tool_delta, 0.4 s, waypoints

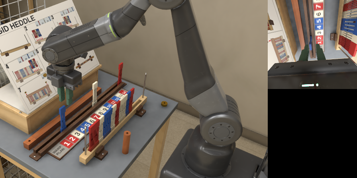R -175 643 817, 1 100 0, 86 -1 -51, 22. Base. Camera 801, 5 58 81, 100 -9 0

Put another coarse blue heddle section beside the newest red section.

R488491540500500500500 B500500500
